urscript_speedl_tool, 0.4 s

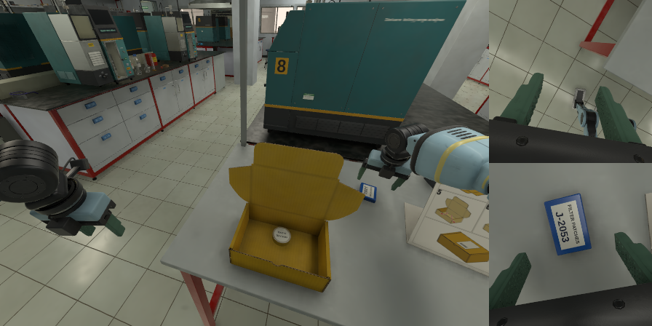R 468 454 499, 14 96 23, 85 0 -52, 96. L -320 382 254, 1 98 18, 100 -1 -2, 60. Base. Camera 1394, 0 60 80, 100 0 0

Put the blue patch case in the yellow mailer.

speedl(in_tool([0.001, 0.001, 0.140, 0.00, 0.00, 0.00]), a=5) # right
rq_move(33) # right
speedl(in_tool([0.001, 0.000, 0.001, 0.00, 0.00, 0.00]), a=5) # left
rq_move(116) # left
set_base([0.000, 0.000, 0.000])
